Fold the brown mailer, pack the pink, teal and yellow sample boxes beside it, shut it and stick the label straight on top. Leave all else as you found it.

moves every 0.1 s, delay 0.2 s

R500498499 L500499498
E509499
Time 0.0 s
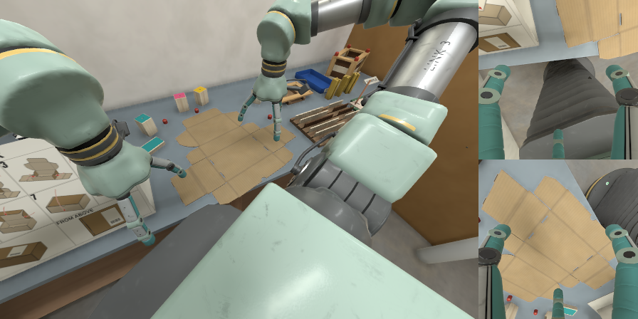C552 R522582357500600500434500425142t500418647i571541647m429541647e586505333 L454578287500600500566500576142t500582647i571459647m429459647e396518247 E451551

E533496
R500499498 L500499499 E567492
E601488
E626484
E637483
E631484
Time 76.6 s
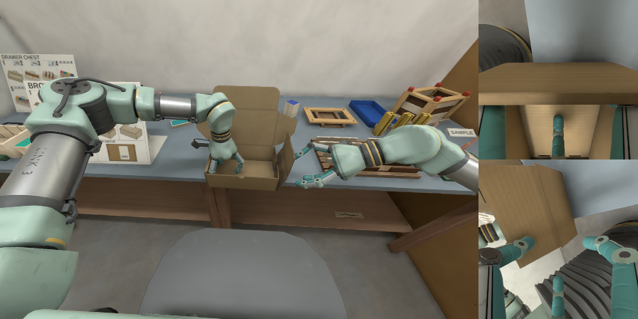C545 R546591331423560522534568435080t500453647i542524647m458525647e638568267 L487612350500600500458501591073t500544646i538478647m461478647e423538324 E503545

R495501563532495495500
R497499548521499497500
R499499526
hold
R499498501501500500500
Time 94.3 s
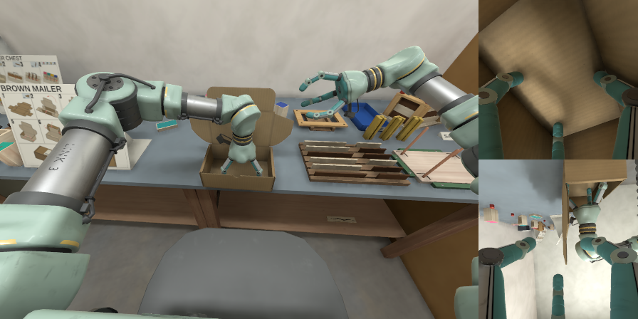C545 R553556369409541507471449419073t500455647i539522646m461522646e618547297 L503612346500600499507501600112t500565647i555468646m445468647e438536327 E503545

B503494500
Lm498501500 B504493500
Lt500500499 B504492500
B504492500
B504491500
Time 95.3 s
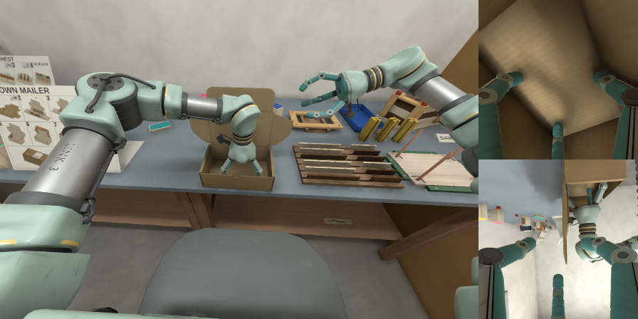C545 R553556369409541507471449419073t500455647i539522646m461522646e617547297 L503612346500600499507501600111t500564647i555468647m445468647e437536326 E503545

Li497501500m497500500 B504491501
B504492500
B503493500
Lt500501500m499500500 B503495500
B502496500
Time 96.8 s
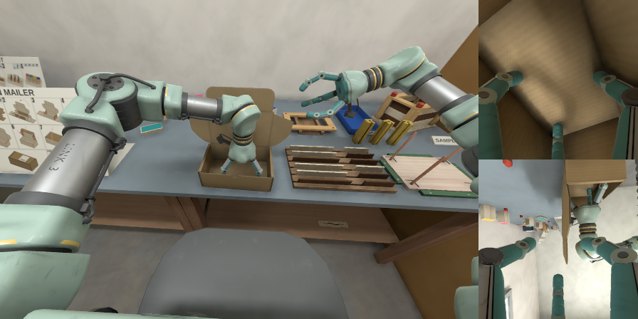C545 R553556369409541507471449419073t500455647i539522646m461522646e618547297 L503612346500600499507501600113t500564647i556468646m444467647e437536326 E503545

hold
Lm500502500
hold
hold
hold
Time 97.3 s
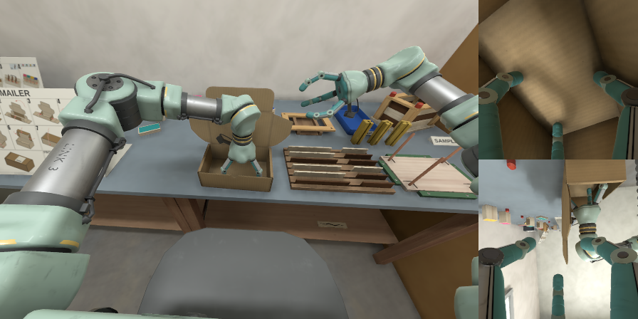C545 R553556369409541507471449419073t500455647i539522646m461522646e618547297 L503612346500600499507501600112t500564647i555468647m445467646e438536327 E503545

R478500498500502500500 L500500499505501499500
R456500497500503500500 L500502498509502499500m500503501
R438501497500504500500 L500504497513503498500
R433500498 L499506496513502498500
R433501501 L499507497510501499500t500499500
R438502506502500500500 Li496503501
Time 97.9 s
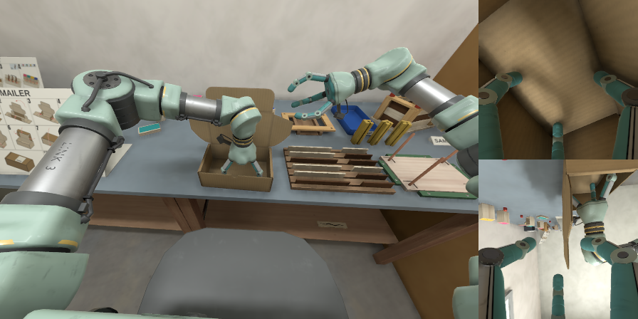C545 R536556369409541510468449420073t500455647i539522646m461522646e616549300 L503611346501599510510490599112t500565647i556466646m445469647e436534326 E503545

R457502513510497501500 Lm499500500
R478502519519493502500
R494501521526490503500 Li496503502
R499501517528488502500 Lm499499501
R498501509529488500500
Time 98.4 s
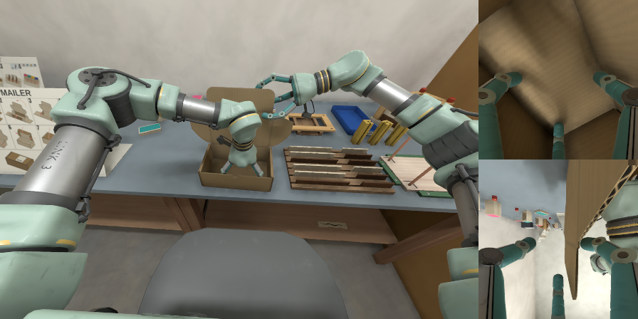C545 R520557374408538511474464410074t500455647i539523646m461522646e606552307 L504611346501599513511487599112t500564647i556467646m445470646e436534326 E503545

R497501500529488498500 Li495504502m498499501
R496502493530489496500 Lm497498501
R496503489530489495500m502503500
R496506488531489495500i504492501 Li495504502
R496510487530490494500i506490501m504504500 Lm497497500
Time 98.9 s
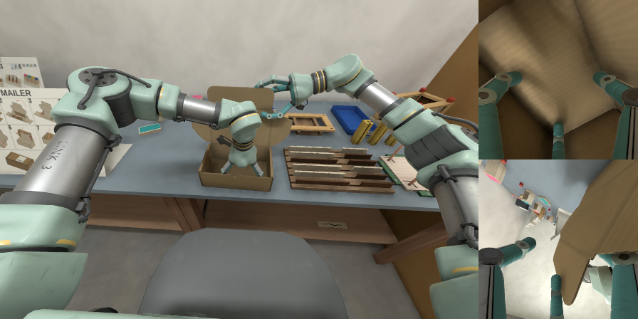C545 R519557375407535510491504400075t500455647i534529646m457519646e604555309 L504611346501599513511486599111t500564647i556467646m446470647e436534327 E503545

R496521487525492494500i508491501m506504500 Li495504502m496497500
R497531486517495495500i510492501 Li495505502m496496500
R498540489502500498500i510495501m508504501
R500542493489504501500i510496501
R500532497486505502500i509498500m511504500 Li494505501m496495500
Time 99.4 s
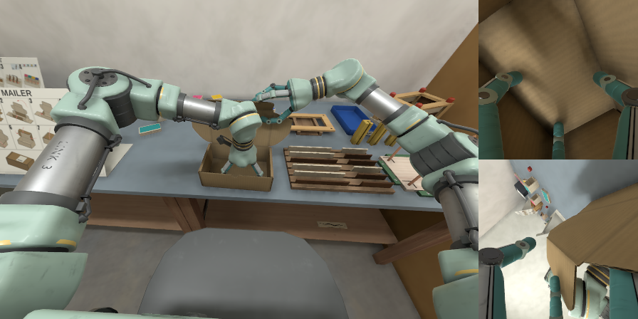C545 R517564369408538511502533406075t500455647i537520647m455521646e609560306 L504611346501599513510487599111t500564647i556467647m446470647e436534327 E503545

R499517499492503501500i506500500m513503499 Lm495495500
R499496500503499498500i505500500m513501499
R499481500511497496500m513499499
R500471500i502500500 Li495506502
R501467501504499499500i498498500m509498499 Li495507502
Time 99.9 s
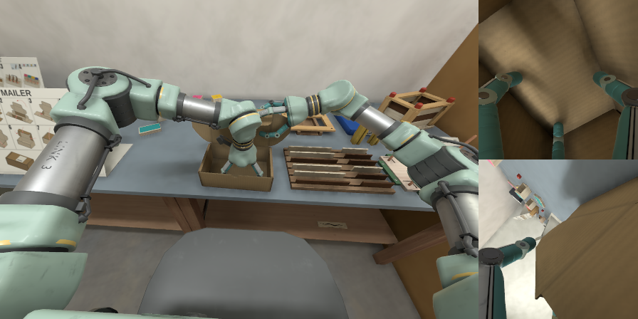C545 R517570368408537511499525403079t500455647i545520647m460526647e609563305 L504611346501599513510487599112t500564647i555467646m445469647e436534326 E503545

R502469501493503502500i496498499m507498499 Lm495495499
R505473501485505504500i495498499 L499510500
R520479498486504504500i495499499m502499499
R539485496i495500500m495499500 Lm495494499
R555489494i496501500m493499501 L499510500503501499500i495508501
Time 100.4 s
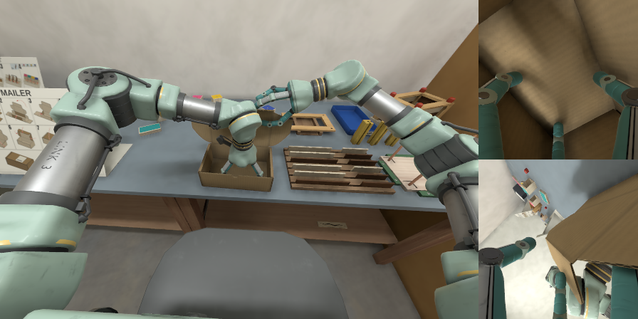C545 R518558368408537511497521402072t500455647i543520646m469523646e609556305 L504611346501599513510487599112t500564647i556467647m445469647e436534326 E503545

R560491493i498502500m493500501
R561492493 Lm494494500
R557495495499500501500
R544512505495502503500 Li494509502
R528532517491503507500m499500500
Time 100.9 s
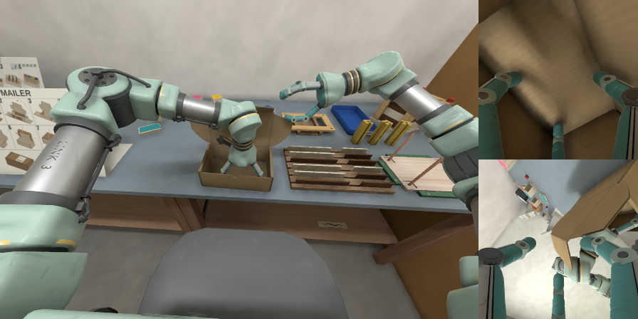C545 R544554366407536510495517402073t500455647i539522646m462523647e619554296 L503611346501599513510486599112t500564646i556467646m445469646e436534326 E503545

R513547525488504509500
R502548527488504509500 Li494509502m493493499
R481534518491503507500
R463518505 Li494510502
R463504488e501508498 Lm493493499
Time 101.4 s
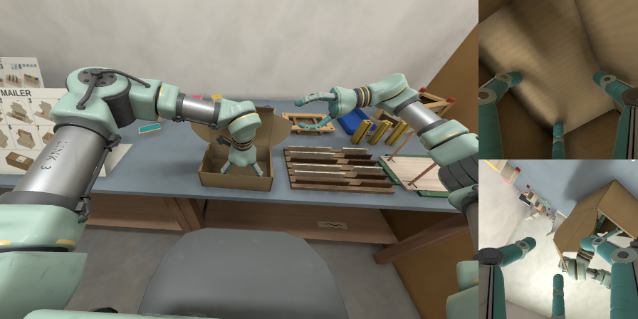C545 R551568374404527510490503401074t500455647i539522646m461523647e615563299 L503611346502599513510487599112t500564646i556467646m445469647e436534326 E503545

R476499474
R489498465 Li494510502
R491499463
R485499465 Li493510502m497497500
R479500469 Lm499498500
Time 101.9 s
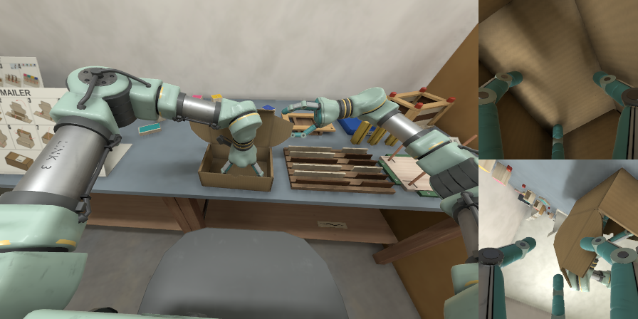C545 R540570367404526511489500401074t500455647i539521646m461522647e621566294 L504611346501599513510487599115t500564646i556468646m441465646e436534326 E503545

R472501474i500504501 Lm499499500
R467501480i500505501 Li492510503m500500501
R463500488i500506501 Lm501500501
R463500495i499506501 Lm501501501
R473499499 Lm502501501
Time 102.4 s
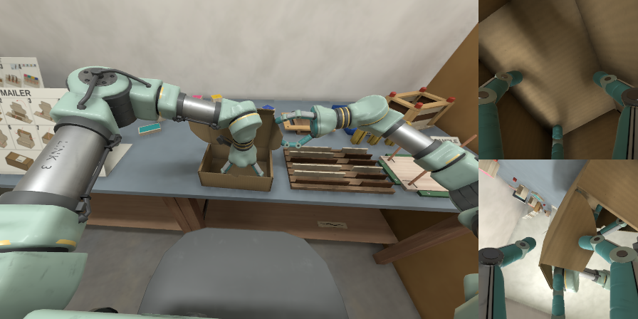C545 R530571355404526511489500401074t500455647i539520647m461522647e623568291 L503611346501599513510487599115t500564646i556468647m441465646e436534326 E503545

R487499501
R508499501 Lm503502501
R524499501 Lm504502501
R534499505i500499499 Li491509501m505503501
R535498510i500498499
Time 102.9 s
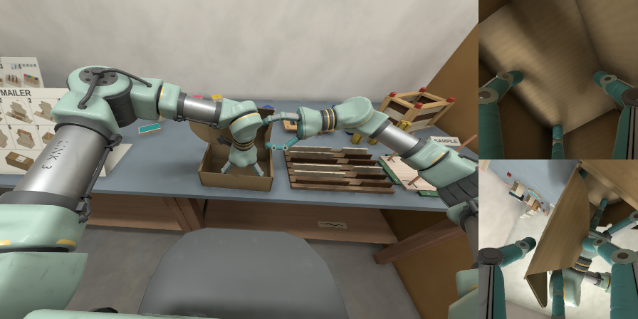C545 R524571355404526510489500401075t500455647i539526647m461522647e622568292 L504611346501599513510487599115t500564646i556468647m441465646e437534326 E503545

R534497514i500497499 Lm505504501
R534496516i500497500 Lm506504502
R534495515 Li490508502m507504502
R533495513
R523495509 Lm508505502
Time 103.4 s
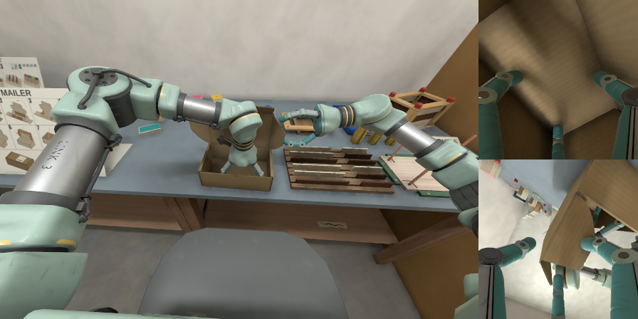C545 R539570360404526510489500401074t500455647i539523646m461523647e624567290 L504611346501599513511487599115t500564647i556469646m441466646e436534327 E503545

R512497504 Lm509505502
Li489507502m509506502
Lm510506502
hold
Lm511507502
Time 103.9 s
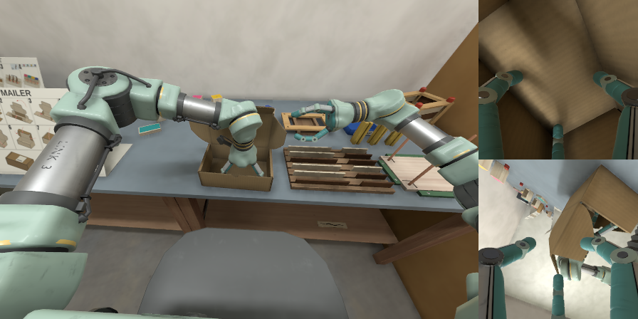C545 R547569362404526511489500401074t500455647i539522647m461522647e624566290 L504611346501599513511487599115t500564647i557469646m442466646e436534327 E503545

Li488507502m512507502
R499500501
Lm513508502
Li487507502
Lm513507502
Li487507502m511507502
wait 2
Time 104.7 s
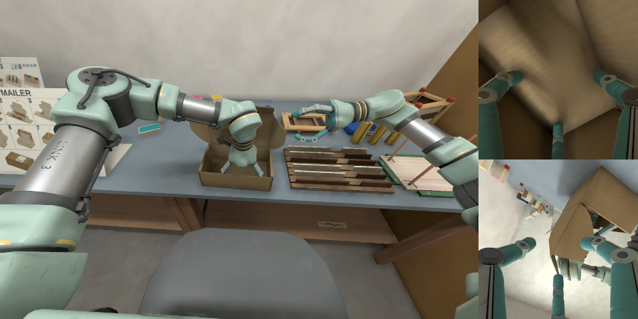C545 R547569363404526511489500401074t500455647i539522647m461522647e624566290 L504611346502599513511487599110t500564647i556468647m447469647e436534326 E503545

R510503480499500491500t500492500i507504500m493504500 L490486501501501494500t500492500i489506500m509505500
R521508459498500483500t500483500i515508500m485508500 L482462500500503488500t500489500m510506499
R530510441498500476500t500483500i516509500m484509500 L474439497499505482500t500490500i490506500m509505499
R526510434498499472500 L468430489498506480500t500493500i491505500m504502500
R507511440499500466500 L456441480497506480500t500495500i496502500m503502500
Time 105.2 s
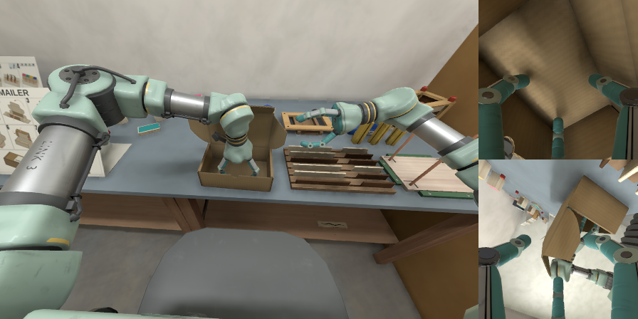C545 R553572351409540510489500401101t500441647i550529647m449529647e631561280 L499602345512599511512487598088t500554647i546474647m458476646e424531322 E503545

R484512450500502461500 L446457475496506480500t500494500i496502500m502501500
R461513461502503457500t500499500 L434473481495506481500t500499500i494503499m506503499
R448511469504504455500 L427484490495506481500t500489499i480512496m519511496
R439510480504504457500e445448568 L423491501495506481500t500496500i496502500m504502500
R434510492504504461500e422444578 L422494507495506481500t500498500i505497501m495497501
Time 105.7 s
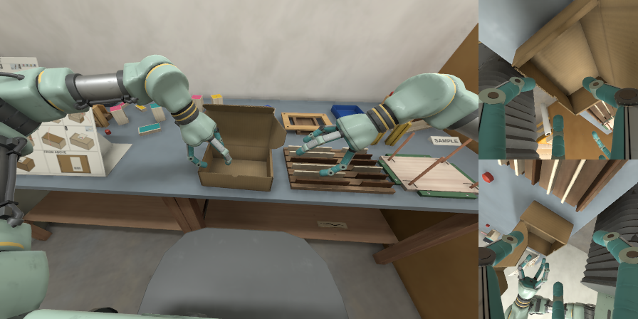C545 R545579330450586513488508401112t500436647i555532647m444532647e632547280 L474583338543590503518488598060t500544646i530482645m470483645e390534306 E503545

R429509505502504467500 L422495510495506482500
R427510514500503472500 L427494512496507481500
R428510520499502477500 L451487523500508478500i502499500
R430512524499501481500 L479479535505509474500
R436515530500501487500 L501474545507509472500
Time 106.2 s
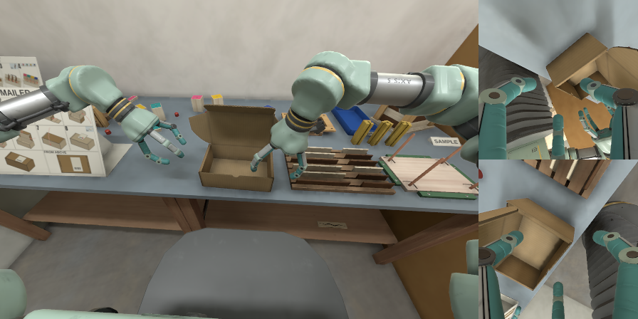C545 R520584333491598516489515402112t500436647i555532647m444532647e595527310 L448581343565576494523488597073t500544646i539477647m461478647e371546288 E503545

R445520535 L510474550505507472500
R463529528 L514480555498501476500
R480537516 L516487557489496482500
R493540506 L517493555484492488500
R498538502 L516496551482491491500
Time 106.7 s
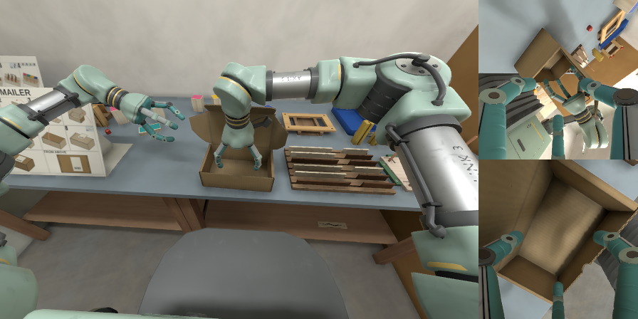C545 R499596345503599515490515402112t500436647i555532647m444532647e566529319 L451571367589545489521481596073t500544646i539477647m461478647e383551302 E503545

R499533500 L520498541483492493500
R499529499 L532499526487493495500
R500525499 L537499511491495497500
R500523498 L528498501496497498500
R500518499 L513499493
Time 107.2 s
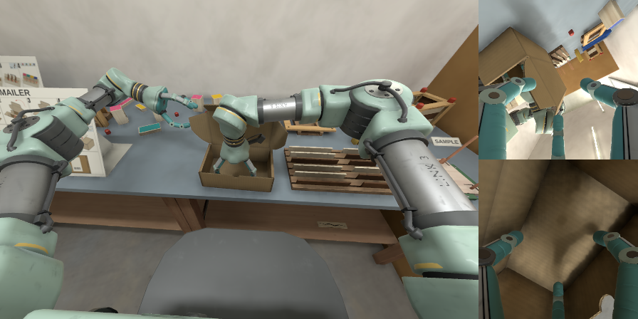C545 R498609346502599515490515402112t500436647i555532647m444532647e565539321 L461570380593535490511499599073t500544646i539477647m461478647e401553315 E503545

L502499482e482502490
R502512499 L499501472e471502482
L500502467
R502511499i498502501 L505501465
L512501466
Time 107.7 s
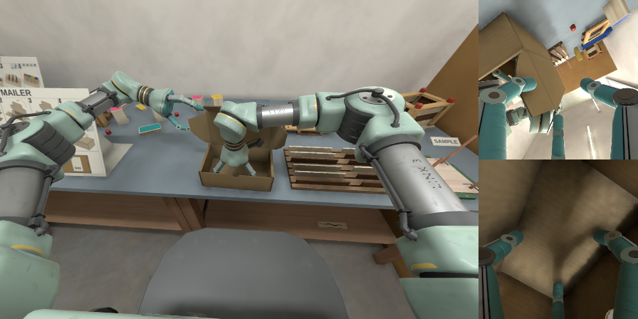C545 R498611346501599514490514402112t500436647i557531646m446531646e565541322 L464570372594534491510500599073t500544646i539480647m461478647e393554311 E503545

Rm498502501 L519501469i501497500
Ri497502502 L525500473i501495500
L529500479i501494500
R502511499502500499500 L533499485i500493500
Ri497503502m497502501 L530499491
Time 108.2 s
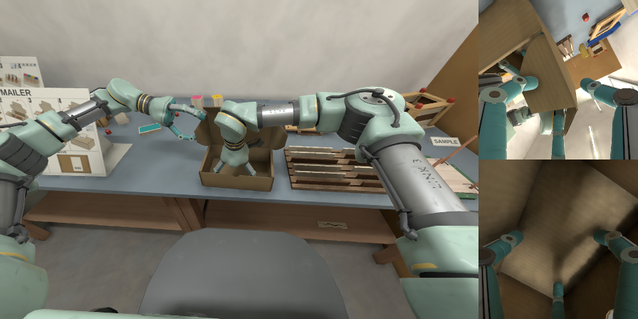C545 R498611346501599514490514402112t500436647i557531646m445531646e565541322 L471571362594534491510499599073t500545646i539480646m461478647e385556304 E503545

Ri496503502 L521499495i500496501
Rm497503501 L504499500
L485499503i499499501
L472499509i499501500
L467499514i499502500
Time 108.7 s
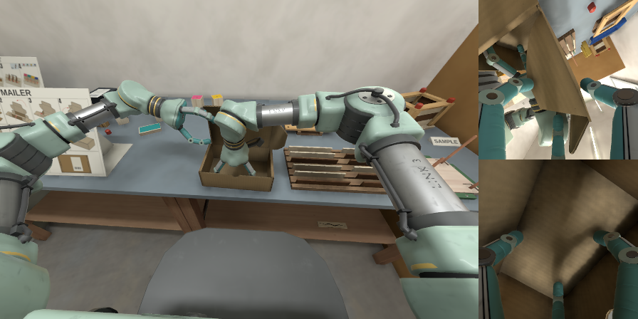C545 R498611347501599514490514401112t500436647i556532647m445532647e564541322 L475571360594534490510500599075t500545646i539473647m461478647e386556305 E503545

L468498519i499503500
Ri496502501 L470496522i499503500
L470495522
Rm496503501 L469494521
Ri496502500m497503500 L474494517i500501500
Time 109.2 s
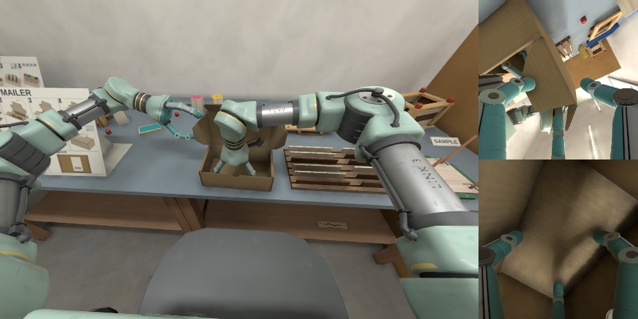C545 R498611347501599514490514401112t500436647i556532647m445532647e564541322 L461570368594534490510500599074t500545646i539477647m461478647e387555306 E503545

L484496510
Rm496503500
L499499500
hold
hold
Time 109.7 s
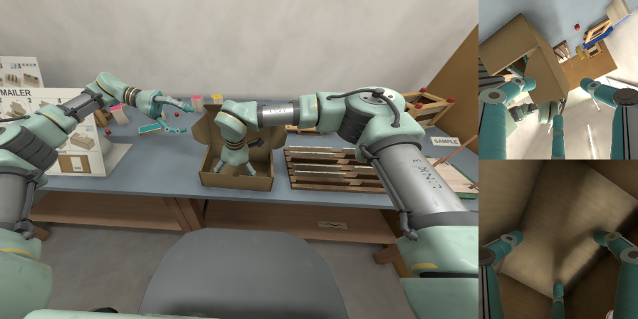C545 R498611347501599514490514401112t500436647i556532646m445532646e565541322 L456569372594534490510500599074t500545646i539477647m461478647e389554308 E503545

Ri496502502
hold
L503499500
hold
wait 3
R501488497 L484495492500499517500t500498500i497502500m503502500
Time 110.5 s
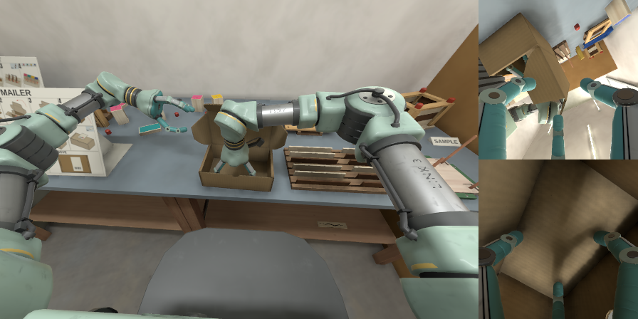C545 R498611347501599514490514401112t500436647i556532646m445532647e564541322 L456569372594534490510500599074t500545646i539477647m461478647e389554308 E503545

R501464495 L467491485499497535500t500490498i487507497m512507497
R502441493 L453486479500495548500t500496499i495503499m505503499
R506430489i502499500m502499500 L452485474500495552500t500500501i501499500m499499500
R521441479i503498499m503498500 L462486466501494552500t500504501i505497501e497439480
R536457471 L474487459501494553500
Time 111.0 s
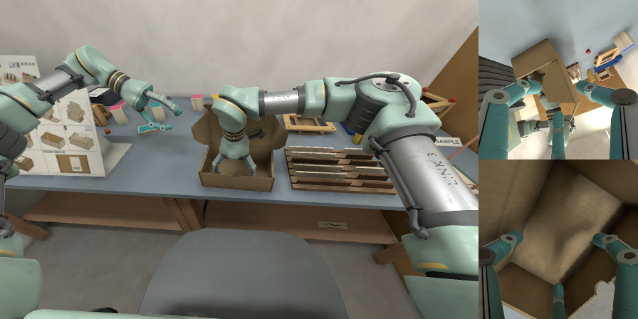C545 R499593344502599516490516402113t500436647i553533648m442534647e566530319 L441567365564577494504504600063t500541646i534480646m466480646e385537302 E503545

R551471466499501502500 L487488451502493553500t500501500
R558478466497502505500 L495489448503494550500
R564482471495505508500 L499492461502496536500
R566483476494506511500 L500495478501498519500
R568484479493507513500
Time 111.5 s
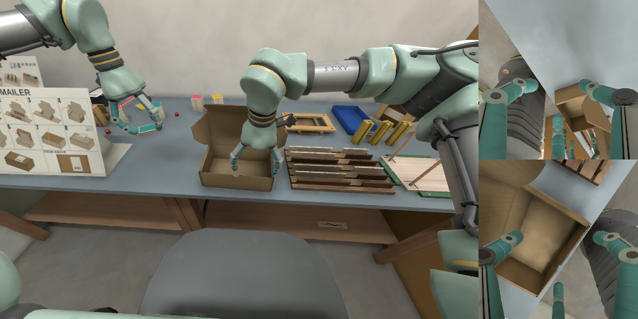C545 R518582332497599514487513402112t500436647i555532647m444533647e588523311 L433564348505600500494500600068t500542646i536479646m464479646e386515294 E503545

R568485481492507514500
R568485480492507514500
R565485481493507513500
R546490485495505509500
R524494492497503505500 L501499499
